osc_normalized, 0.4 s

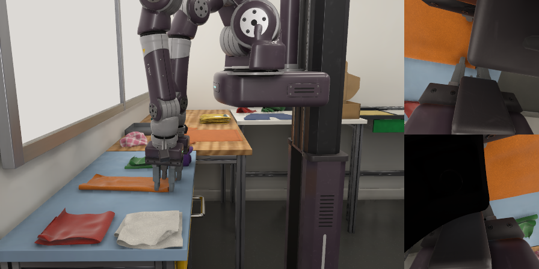R 282 -1 817, 6 2 -100, 99 -10 6, 34. L 293 95 818, 5 -18 -98, -99 8 -7, 30. Base. Camera 183 993 1136, 0 -98 -19, -100 0 -1

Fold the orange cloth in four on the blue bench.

[0.004, 0.003, -0.025, 0.000, 0.000, 0.000, 0.28, 0.004, -0.004, -0.023, 0.000, 0.000, 0.000, 0.36, 0.000, 0.000, 0.000]
